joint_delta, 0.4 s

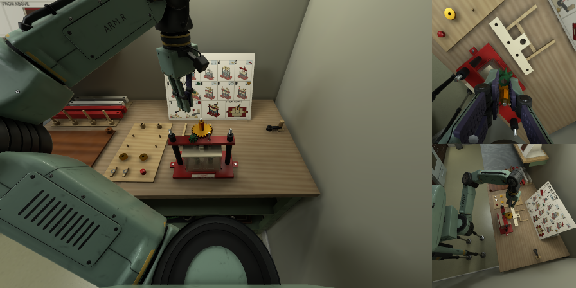R joints -72 117 62 101 -123 -108 -93, 621 89 231, 1 1 -100, 79 -62 0, 13. Torso joints 596. Base. Head 0 48. Camera 234 0 474, 67 0 -74, 0 -100 0

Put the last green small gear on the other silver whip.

R505494417603428497376487 T501 B500500500 E500500
